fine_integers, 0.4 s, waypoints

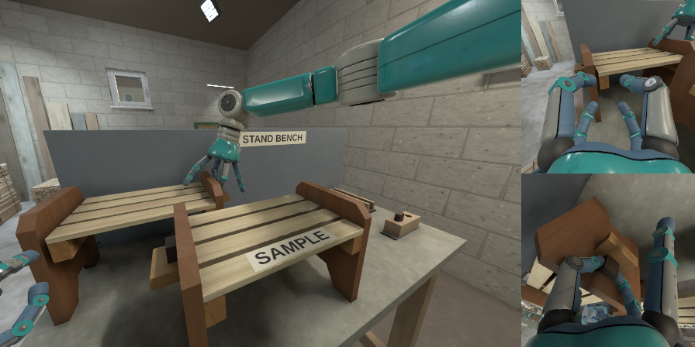R 587 -214 172, 3 30 -95, -99 12 1, 20, tips 0 -16 122, 82 0 119, 0 18 123, -75 0 122. L 453 91 159, 92 -40 -3, -28 -68 68, 48, tips 0 31 123, 31 0 123, 0 -31 124, -31 0 123. Base. Head -35 15. Camera 153 -54 328, 79 -56 -26, -58 -81 0
58663,-21391,17151,-19245,21667,3101,2030,0,-1601,12215,8205,0,11945,0,1769,12261,-7483,0,12194,45293,9143,15909,18032,3015,14885,4844,0,3080,12320,3066,0,12289,0,-3103,12362,-3104,0,12285,0,0,0,-6186,2634

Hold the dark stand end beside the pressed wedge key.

58642,-21357,17337,-19239,21682,3020,3115,0,-2312,12233,8325,0,11907,0,2492,12266,-7788,0,12040,45221,9152,15909,17982,2956,14872,4823,0,3064,12317,3076,0,12284,0,-3092,12367,-3090,0,12288,13,0,0,-6184,2635
